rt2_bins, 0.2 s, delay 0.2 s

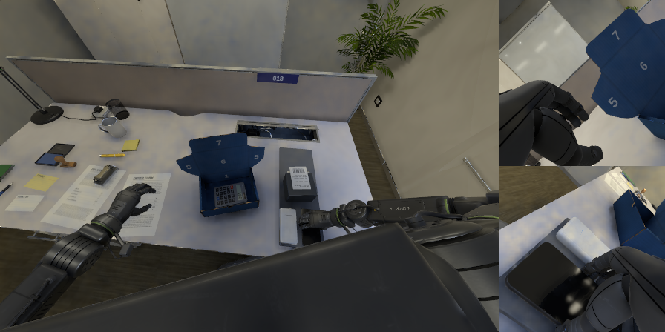R 221 -301 762, 0 0 -100, 34 94 0, 68, tips 12 3 105, 18 84 106, 3 84 105, -11 84 102, -23 80 90. L 394 244 961, 47 -24 -85, -75 39 -53, 33, tips 13 -16 105, 17 -62 105, 4 -62 105, -10 -63 102, -23 -64 91. Base. Camera 119 -15 1459, 54 -13 -83, -23 -97 0

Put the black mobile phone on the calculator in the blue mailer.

0 129 128 135 128 128 128 88 128 128 128 128 128 128 128 128 128 128 128 128 128 128 128 128 128 128 128 128 128 151 128 128 128 128 128 128 128 128 128 128 128 128 128 128 128 128 128 128
